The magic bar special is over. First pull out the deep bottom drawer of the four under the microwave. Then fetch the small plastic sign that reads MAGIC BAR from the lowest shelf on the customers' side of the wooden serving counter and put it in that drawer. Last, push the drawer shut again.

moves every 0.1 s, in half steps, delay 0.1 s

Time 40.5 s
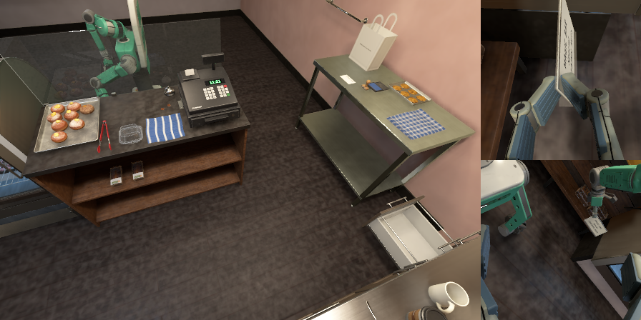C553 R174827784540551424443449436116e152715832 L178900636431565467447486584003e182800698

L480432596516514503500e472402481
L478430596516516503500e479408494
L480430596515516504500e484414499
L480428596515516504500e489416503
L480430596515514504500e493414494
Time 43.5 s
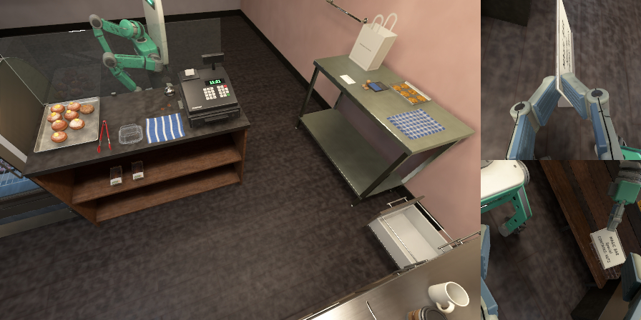C553 R217827766563551441468449420116e178714806 L235853686423563489451453573003e243739686

B426511584
B424511586
B424511587
B425511587
B426511585
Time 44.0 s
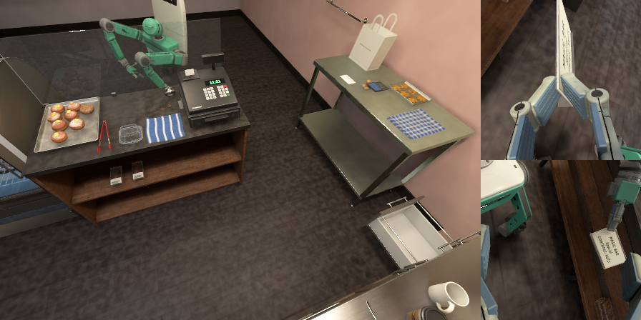C553 R259827762577551463493449414116e210714790 L300853691430563466431453555003e307739694

B427510583
B430510579
B435510575
B439510570
B444509564
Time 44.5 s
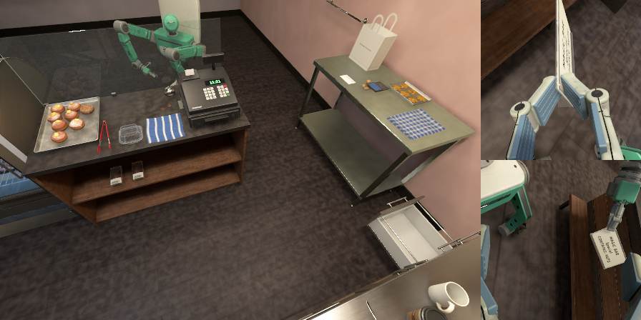C553 R298827771585551486517449416116e243715784 L357852714442563448418453533003e364739719

B450508557
B457508550
B463507543
B471506534
B479504525
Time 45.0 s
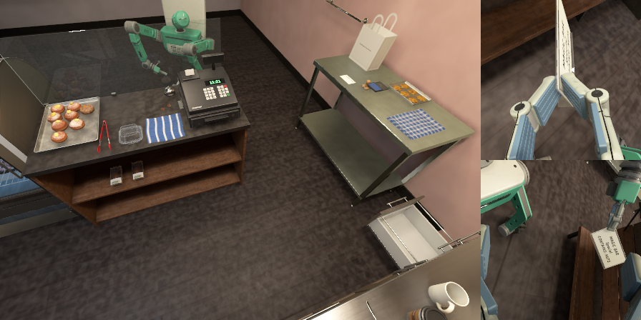C553 R321827783586551502532449420116e266715785 L389852738453563438414453518003e397739745

B487503515
B494502507
B499506507
B501515515
B500528527
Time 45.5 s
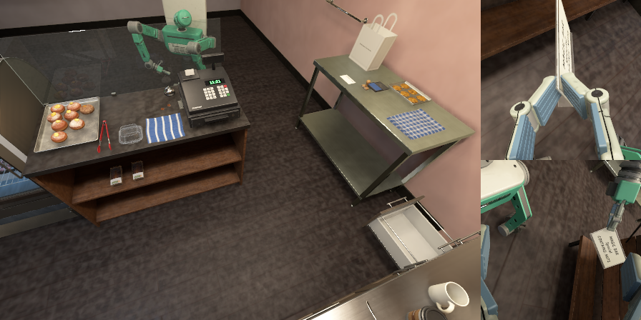C553 R327827785586551506536449422116e273714785 L397852743456563436413453514003e406739753

B499540539
B499550549
B498558558
B498563564
B497567569
